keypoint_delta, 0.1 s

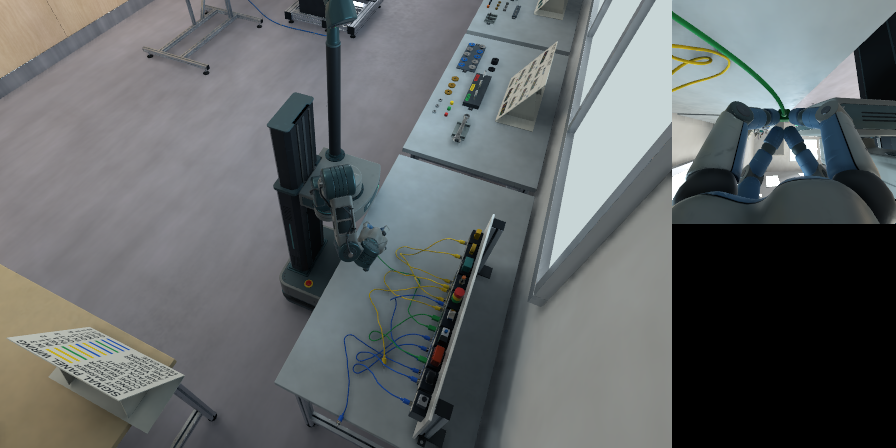R 142 1272 890, 22 62 76, -56 -55 61, 12, tips 0 -20 157, 21 0 156, 0 11 153, -12 0 153. Base. Camera 1385, -1 81 59, 100 1 0

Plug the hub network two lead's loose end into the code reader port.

R482480480520494496537507485t500507497i490500496m500498499r502500499 B500500500
